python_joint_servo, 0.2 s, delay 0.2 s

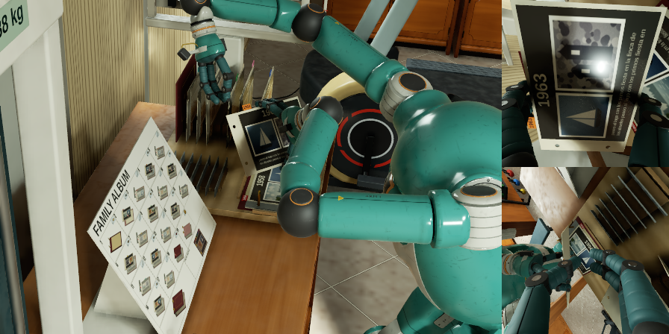R joints 119 83 -78 68 136 -109 79, 502 -332 222, -26 48 -84, 47 -69 -55, 12, tips 0 -15 145, 12 14 147, -12 14 146. L joints 111 16 -63 109 48 -71 54, 383 -273 144, 35 -69 -63, -28 57 -77, 126, tips 0 82 141, 12 -83 141, -12 -82 141. Torso joints 393. Base. Camera 691 1389 1104, -13 -84 -53, -99 12 5
right.servo_j([2.073, 1.457, -1.359, 1.194, 2.365, -1.902, 1.385])
right.gripper.move(0.012)
right.move_thumb(0.000, -0.015, 0.145)
right.move_index(0.012, 0.014, 0.147)
right.move_middle(-0.012, 0.014, 0.146)
left.servo_j([1.932, 0.275, -1.105, 1.896, 0.833, -1.235, 0.946])
left.gripper.move(0.126)
left.move_thumb(0.000, 0.082, 0.141)
left.move_index(0.012, -0.083, 0.141)
left.move_middle(-0.012, -0.082, 0.141)
torso.move(0.393)
base.move(0.000, 0.000, 0.000)

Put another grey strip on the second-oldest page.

right.servo_j([2.055, 1.271, -1.368, 0.960, 2.104, -1.909, 1.019])
right.gripper.move(0.000)
right.move_thumb(0.000, -0.010, 0.144)
right.move_index(0.012, 0.009, 0.146)
right.move_middle(-0.012, 0.010, 0.145)
left.servo_j([1.998, 0.188, -1.054, 1.796, 1.002, -1.443, 1.094])
left.move_thumb(0.000, 0.068, 0.147)
left.move_index(0.012, -0.072, 0.146)
left.move_middle(-0.012, -0.072, 0.146)
